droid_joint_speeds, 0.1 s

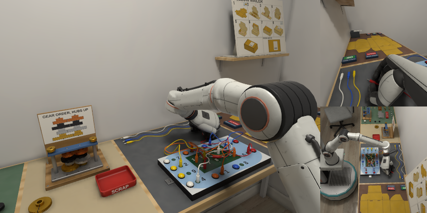R joints 7 34 75 -75 80 123, 758 -277 -2, 49 -29 -82, -51 -86 -1, 8, tips 25 45 154, 25 87 156, 9 62 105, -14 57 94, -31 55 85. Torso joints 296. Base. Camera 90 313 419, 84 -44 -31, -48 -88 -3

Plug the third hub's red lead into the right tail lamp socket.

[0.00, 0.01, -0.01, 0.00, 0.00, -0.01, 0.99, 0.002, 0.025, -0.001, 0.005, -0.025, 0.000, 0.000, 0.000, 0.000, 0.000, 0.000, 0.000, 0.000, 0.000, 0.000, -0.001, 0.000, 0.000, 0.00]
